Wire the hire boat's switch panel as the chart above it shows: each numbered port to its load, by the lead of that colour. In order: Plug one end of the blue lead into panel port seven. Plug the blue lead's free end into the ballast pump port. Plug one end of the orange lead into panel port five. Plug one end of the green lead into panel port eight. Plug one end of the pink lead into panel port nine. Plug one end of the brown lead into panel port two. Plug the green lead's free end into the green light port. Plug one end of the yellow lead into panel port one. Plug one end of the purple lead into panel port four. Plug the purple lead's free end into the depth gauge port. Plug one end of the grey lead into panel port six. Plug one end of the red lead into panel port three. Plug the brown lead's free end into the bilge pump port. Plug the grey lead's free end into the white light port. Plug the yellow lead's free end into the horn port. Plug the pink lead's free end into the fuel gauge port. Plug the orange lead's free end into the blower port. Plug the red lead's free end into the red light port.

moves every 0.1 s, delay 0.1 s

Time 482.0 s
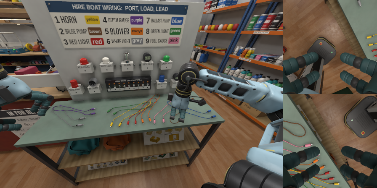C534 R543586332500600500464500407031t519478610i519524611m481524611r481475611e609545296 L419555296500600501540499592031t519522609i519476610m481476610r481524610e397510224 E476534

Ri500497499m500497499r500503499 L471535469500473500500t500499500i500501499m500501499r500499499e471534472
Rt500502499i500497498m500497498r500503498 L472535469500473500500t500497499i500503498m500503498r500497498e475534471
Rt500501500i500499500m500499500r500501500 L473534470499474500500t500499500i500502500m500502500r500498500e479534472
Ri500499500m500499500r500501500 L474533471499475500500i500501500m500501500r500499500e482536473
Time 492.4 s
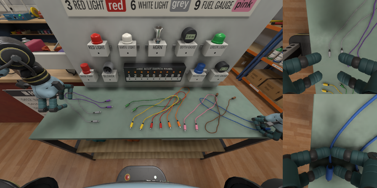C548 R661627301500600500481500598000t519494609i519508609m481513609r481486609e629559233 L419582312501600500499500600025t519520609i519479609m481479609r481521609e376541250 E500548

Rt500507494i500488491m500488492r500513492
R500501498t500508494i500488491m500488492r500512492
R500492498i500489492
R500480499
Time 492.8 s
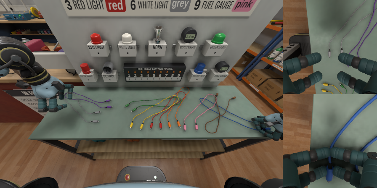C548 R661627301500600500481500598000t519494608i519507608m481511608r481488607e628559233 L419582312500600500499500600025t519520609i519479609m481479609r481521609e376541250 E500548

R495462500500499500500
R487451502500496500500
R468455508500491500500
R449466514500485500500
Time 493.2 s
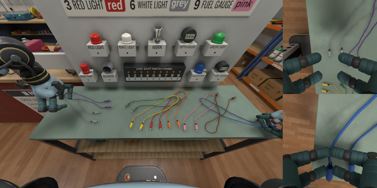C548 R659617301500600500480500598000t519494608i519507608m481511608r481488608e628559231 L419582311500600500499500600025t519520609i519479609m481479609r481521609e375541250 E500548

R434478519500481500500e500500503
R426484522500479500500e501498509
R423487523500478500500e502494515
R422489522500477500500e502489522
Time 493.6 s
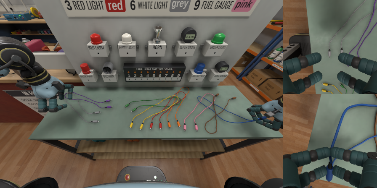C548 R644609306501600500464500593000t519494608i519507608m481511608r481488608e628559231 L419582312500600500499500600025t519520609i519479609m481479609r481521609e375541250 E500548

R422489522500477501500e501486528
R422489522500477501500
R422488523500477501500
R423489523500477501500
